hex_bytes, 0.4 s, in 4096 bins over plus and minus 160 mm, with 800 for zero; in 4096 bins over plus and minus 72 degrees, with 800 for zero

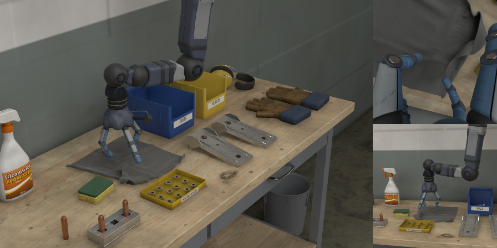R -215 888 1699, 0 100 0, -83 0 -55, 65, tips 0 -46 147, 114 0 129, 0 35 147, -115 0 129. Base. Camera 1848, 0 43 90, 100 1 0

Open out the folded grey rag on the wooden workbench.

77B82987B800805597AA88008397FA8008008008007CE7F4800800800800800800
